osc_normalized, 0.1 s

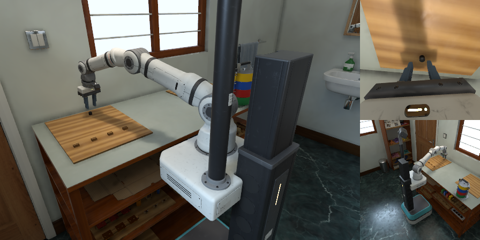R 816 212 68, 16 3 -99, -23 97 0, 37. Base. Camera -424 579 541, 69 -57 -43, -64 -77 -1

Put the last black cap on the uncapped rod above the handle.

[0.006, 0.005, -0.008, 0.000, 0.000, 0.000, 0.33, 0.000, 0.000, 0.000]
